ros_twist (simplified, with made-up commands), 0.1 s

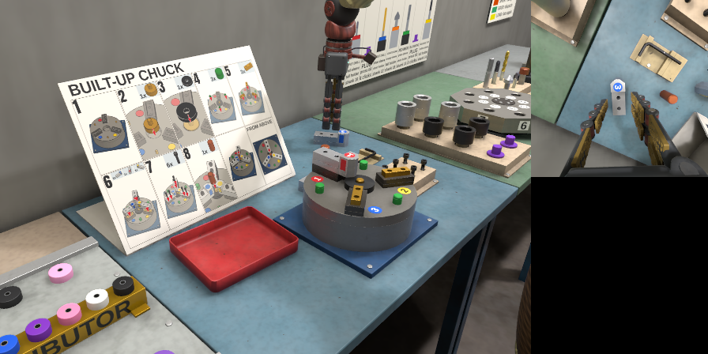R 785 21 74, -1 1 -100, -70 71 1, 48. Camera -93 780 507, 75 -47 -47, -53 -85 1

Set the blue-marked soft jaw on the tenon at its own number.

twist: {linear: {x: 0.003, y: -0.003, z: -0.029}, angular: {x: 0.00, y: 0.00, z: 0.00}}
gripper: {position: 0.048}
